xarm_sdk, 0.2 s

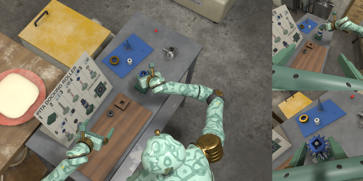R 605 -247 148, 74 -6 -67, -9 -100 -1, 55. L 395 117 355, 50 -71 -50, -80 -60 5, 110. Base. Camera -189 287 1910, 37 -23 -90, -53 -85 0
right.set_servo_cartesian([605.3, -247.1, 148.1, -179.1, -48.0, -5.8])
right.set_gripper_position(425)
left.set_servo_cartesian([394.9, 117.4, 354.6, 174.4, -60.1, -48.5])
left.set_gripper_position(850)
base.move(0.0, 0.0, 0.0)

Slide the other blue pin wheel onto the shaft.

right.set_servo_cartesian([605.8, -247.0, 136.1, -179.1, -48.0, -5.8])
right.set_gripper_position(332)
left.set_servo_cartesian([394.9, 117.5, 354.7, 174.5, -60.1, -48.5])
base.move(0.0, -0.1, 0.0)
